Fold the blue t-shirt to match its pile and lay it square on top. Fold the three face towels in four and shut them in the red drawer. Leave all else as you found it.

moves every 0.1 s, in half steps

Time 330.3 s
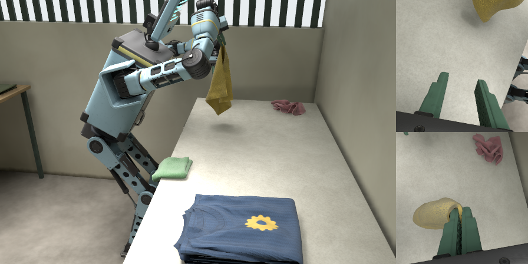C524 R530571671540582541592462488003e497576591 L531633750509576435402496482037e459606820

R479486466501500508500e484486470
R482486468503500508500
R484488468503500508500
R484490470501500506500e484490472
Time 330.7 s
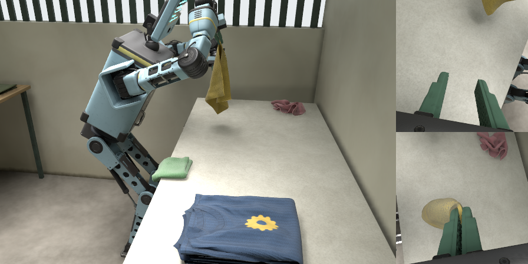C524 R527569665536583542593466487003e494574585 L531633750509576435402496482037e459606820

R484492472501500506500e480482470
R490494483e485488480
R497498494
hold
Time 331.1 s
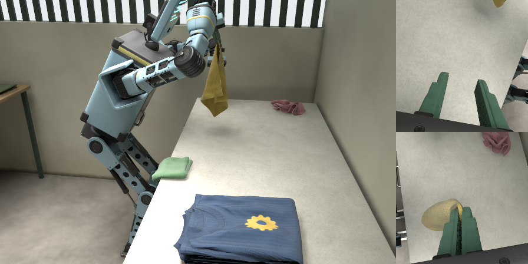C524 R524567660534584543594469487003e491572580 L531633750509576435402496482037e459606820

hold
hold
hold
hold
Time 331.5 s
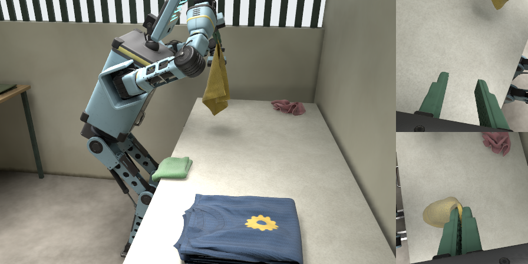C524 R524567660534584543594469487003e491572580 L531633750509576435402496482037e459606820

hold
hold
hold
hold
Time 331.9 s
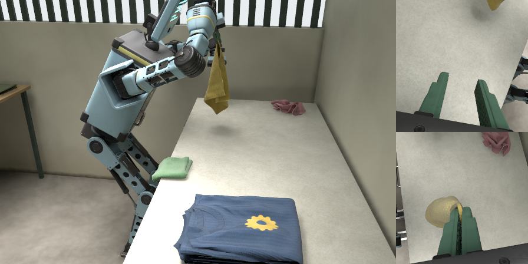C524 R524567660534584543594469487003e491572580 L531633750509576435402496482037e459606820

hold
hold
hold
hold
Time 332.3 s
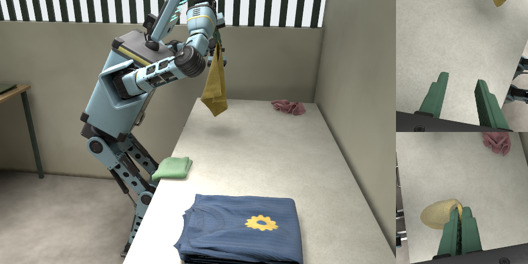C524 R524567660534584543594469487003e491572580 L531633750509576435402496482037e459606820

hold
hold
hold
hold
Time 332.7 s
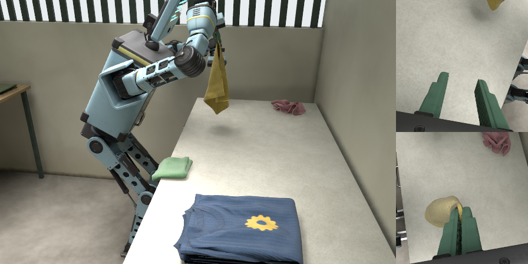C524 R524567660534584543594469487003e491572580 L531633750509576435402496482037e459606820

hold
hold
hold
hold
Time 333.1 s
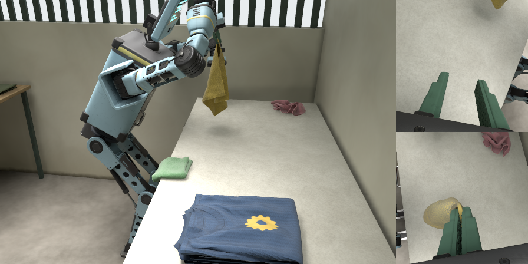C524 R524567660534584543594469487003e491572580 L531633750509576435402496482037e459606820

hold
hold
hold
hold
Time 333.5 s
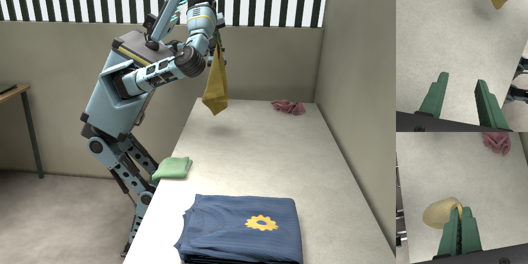C524 R524567660534584543594469487003e491572580 L531633750509576435402496482037e459606820

hold
hold
hold
hold
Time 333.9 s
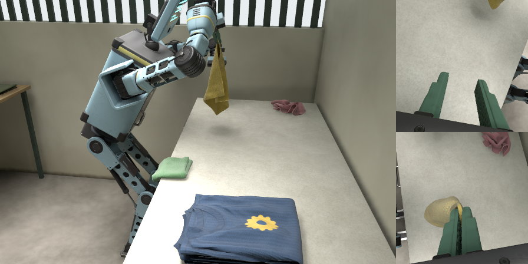C524 R524567660534584543594469487003e491572580 L531633750509576435402496482037e459606820

hold
hold
hold
hold
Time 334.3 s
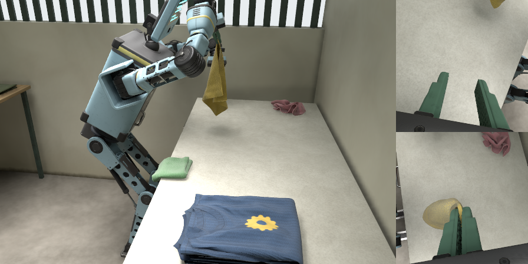C524 R524567660534584543594469487003e491572580 L531633750509576435402496482037e459606820

hold
hold
hold
hold
